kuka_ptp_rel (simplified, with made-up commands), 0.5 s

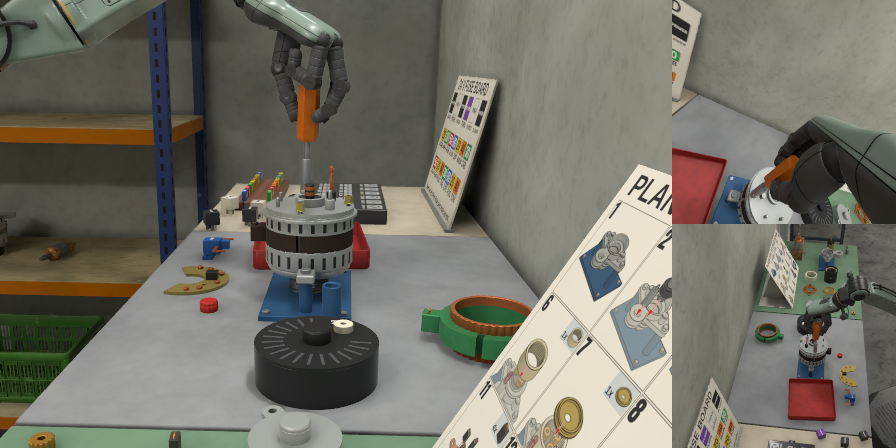R joints 7 14 107 -23 -90 33, 623 -128 257, 0 0 -100, 69 -72 0, 19, tips 20 37 148, 31 76 150, 8 75 149, -14 52 67. Torso joints 817. Base. Camera 237 -950 323, 45 86 -25, 89 -46 2

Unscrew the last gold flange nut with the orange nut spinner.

PTP_REL {A1 8.98, A2 -1.71, A3 1.98, A4 23.92, A5 5.99, A6 -35.34}
GRIP(4.3)
